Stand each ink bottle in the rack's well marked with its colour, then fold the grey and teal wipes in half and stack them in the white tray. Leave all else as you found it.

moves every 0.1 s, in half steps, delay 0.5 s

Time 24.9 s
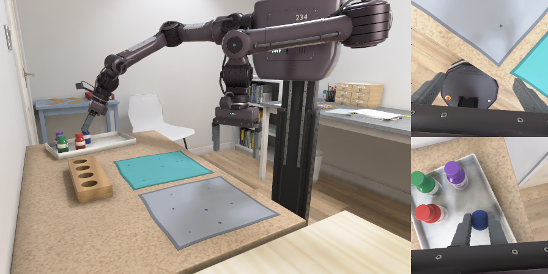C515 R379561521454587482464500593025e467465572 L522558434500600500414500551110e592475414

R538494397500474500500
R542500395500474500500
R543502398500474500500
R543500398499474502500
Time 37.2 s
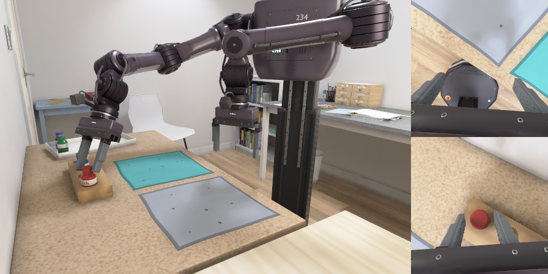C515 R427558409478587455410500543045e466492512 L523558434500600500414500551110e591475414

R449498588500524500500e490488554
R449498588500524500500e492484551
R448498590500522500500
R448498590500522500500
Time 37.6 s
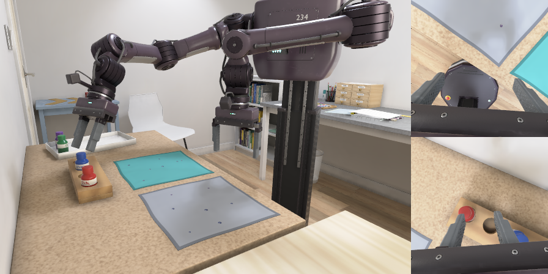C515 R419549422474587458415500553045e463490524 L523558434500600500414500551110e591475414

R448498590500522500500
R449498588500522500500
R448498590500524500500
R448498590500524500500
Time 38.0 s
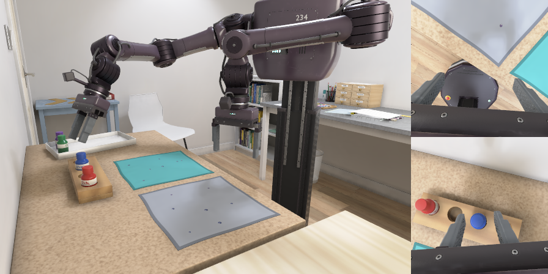C515 R407549441466587463426500567045e461487538 L523558434500600500414500551110e591475414

R450498591500522500500
R450498591502522501500
R449496588502522501500
R453496581500522500500
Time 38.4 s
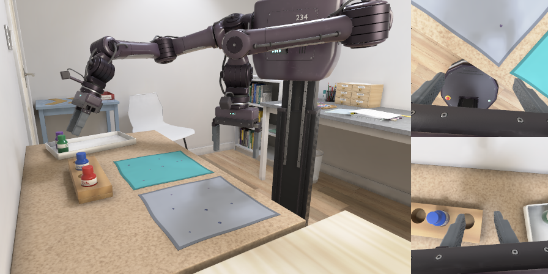C515 R395550461461587469439500579045e461483548 L523558434500600500414500551110e591475414

R463498569500518500500
R481498540500510500500
R496498514
hold
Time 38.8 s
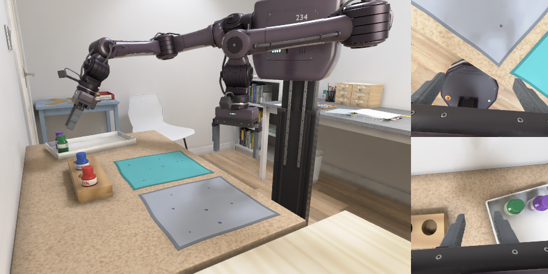C515 R383550481456587477453500588045e462480555 L523558434500600500414500551110e591475414

hold
R493510496
R482526492
R479540488
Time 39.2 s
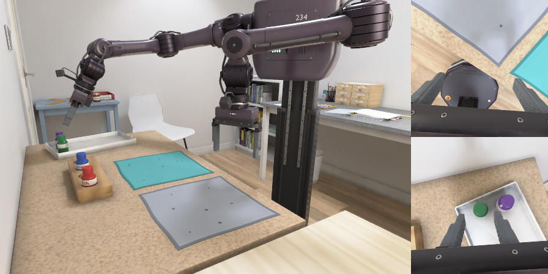C515 R376550493454587481463501593045e462479557 L523558434500600500414500551110e591475414

R483546490
R491542495
R500532500
R503518502
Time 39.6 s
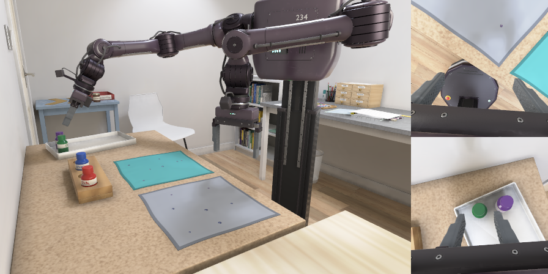C515 R374552493454587482463500593045e462481554 L523558434500600500414500551110e591475414

hold
hold
R503496502500500500469
hold
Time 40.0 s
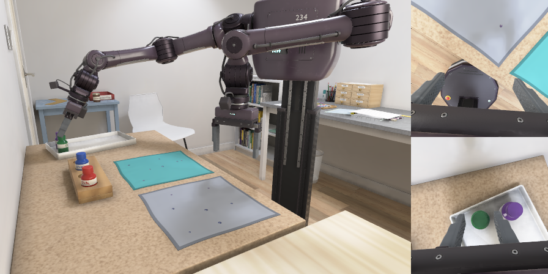C515 R370562491454587482463500593045e462486548 L522558434500600500414500551110e591475414

hold
hold
hold
hold
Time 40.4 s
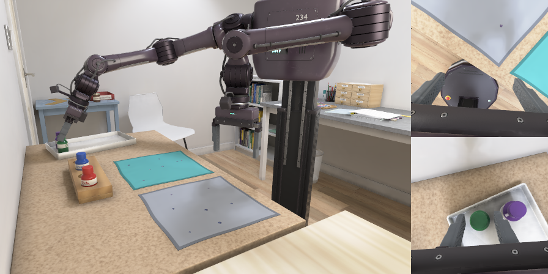C515 R370564491454587482463500593045e462486548 L523558434500600500414500551110e591475414

hold
hold
R504472500
R504446500
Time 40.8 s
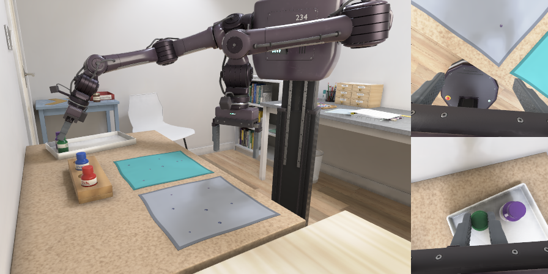C515 R370564491454587482463500593024e462486548 L523558434500600500414500551110e591475414

R506420501e495470509
R511410493499498502500
R527422469500490500500
R545448443500482500500
R555474425500476500500
R560490419500474500500
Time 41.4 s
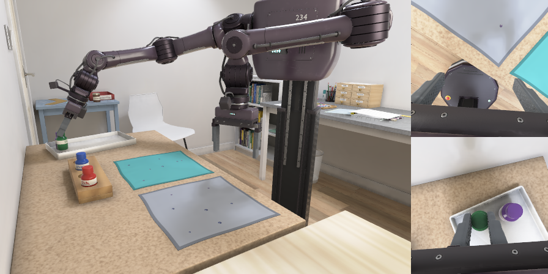C515 R370556491454587482463500593024e461482550 L523558434500600500414500551110e591475414

R562496416500474500500
R563498419500474500500
R563498419500474500500
R563498419500474500500
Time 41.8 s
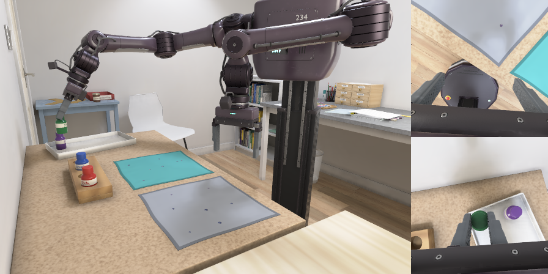C515 R377542482456587477454500589024e461479550 L523558434500600500414500551110e591475414

R564496417498474499500
R564496417498474499500e499508453
R563498419499474502500e500506452
R562496420499474502500
